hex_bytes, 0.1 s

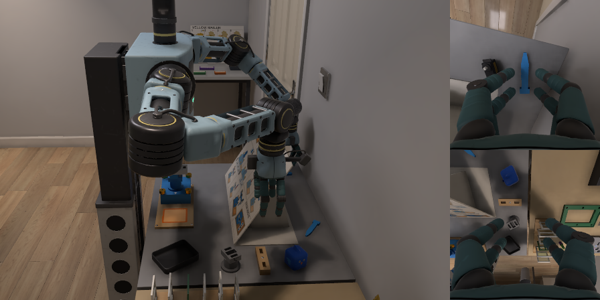R 113 531 832, 0 100 0, 8 0 -100, 63, tips 19 -40 130, 19 39 131, -19 39 130, -19 -40 131. L 254 733 1444, 0 100 0, 96 0 28, 31, tips 18 24 131, 19 -24 131, -19 -24 131, -19 24 131. Base. Camera 1572, 1 43 90, 100 -2 0

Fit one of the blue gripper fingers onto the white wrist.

8008008008008008006E580080080080080080080080080080080080080280184F800800800CB88007E48008008178008008128008007E9800800800800
